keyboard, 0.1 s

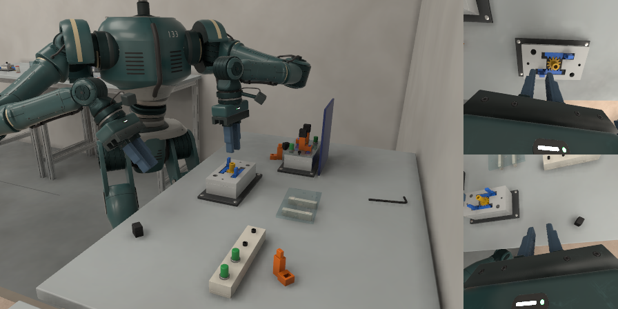R -191 321 789, 62 76 -19, -29 0 -96, 24. L 6 333 946, 7 100 -6, -55 -1 -83, 21. Base. Camera 438, 0 35 94, 100 -1 0

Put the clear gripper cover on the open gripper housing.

L> d7 r5 k1 e4 l1
